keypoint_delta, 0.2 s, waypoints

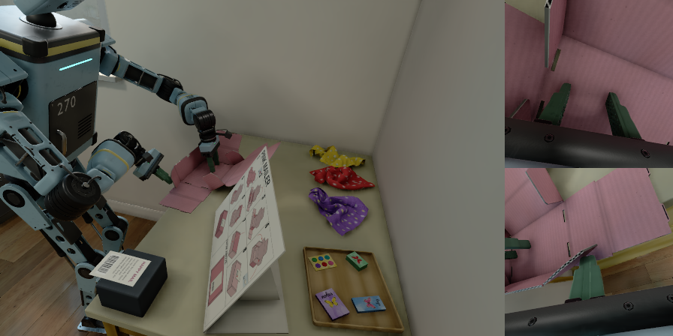R -273 616 909, 69 72 8, -31 39 -87, 0. L -120 636 1070, 20 98 -4, -21 0 -98, 50. Base. Camera 652, 3 51 86, 100 -7 0

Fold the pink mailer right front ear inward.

R530487491489506523487512517 L498515501497501499496502499 B500500500
